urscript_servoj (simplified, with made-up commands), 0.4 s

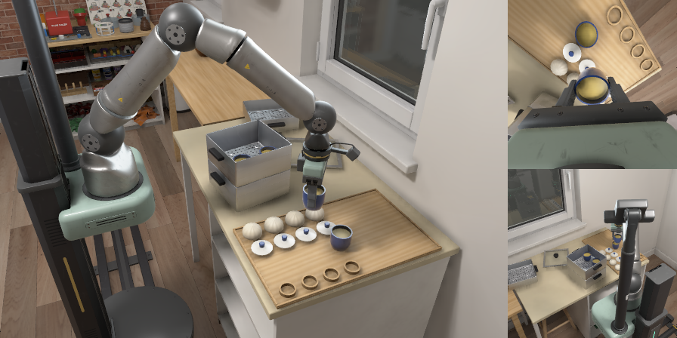R joints 35 36 4 92 -3 51 8, 516 -297 171, 1 0 -100, -61 -80 0, 58. Torso joints 493. Base. Camera 52 -1066 837, 30 78 -55, 93 -37 -1
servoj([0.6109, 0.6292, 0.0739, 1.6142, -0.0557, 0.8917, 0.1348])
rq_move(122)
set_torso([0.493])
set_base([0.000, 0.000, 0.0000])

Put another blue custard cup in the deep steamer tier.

servoj([0.4920, 0.4658, 0.0860, 1.7402, -0.0483, 0.9320, 0.2642])
rq_move(135)
